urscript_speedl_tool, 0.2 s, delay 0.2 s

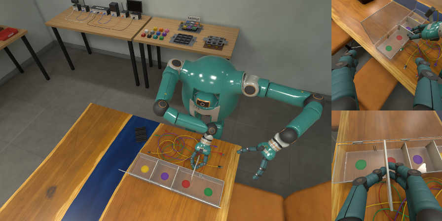R 128 1124 557, -35 75 -56, -89 -9 44, 0, tips 0 -7 145, 12 8 146, -12 7 146. L 370 981 493, -67 70 -23, -31 1 95, 126, tips 0 75 145, 12 -74 147, -12 -74 147. Base. Camera 2017, -3 75 66, 100 4 0

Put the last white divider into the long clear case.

speedl(in_tool([0.000, 0.000, 0.000, 0.00, 0.00, 0.00]), a=5) # right
rq_move(255) # right
set_thumb([0.000, 0.000, 0.000]) # right
set_index([0.000, 0.000, 0.000]) # right
set_middle([0.000, 0.000, 0.000]) # right
speedl(in_tool([0.000, 0.000, 0.000, 0.00, 0.00, 0.00]), a=5) # left
rq_move(0) # left
set_thumb([0.000, 0.000, 0.000]) # left
set_index([0.000, 0.000, 0.000]) # left
set_middle([0.000, 0.000, 0.000]) # left
set_base([0.012, -0.056, 0.00])
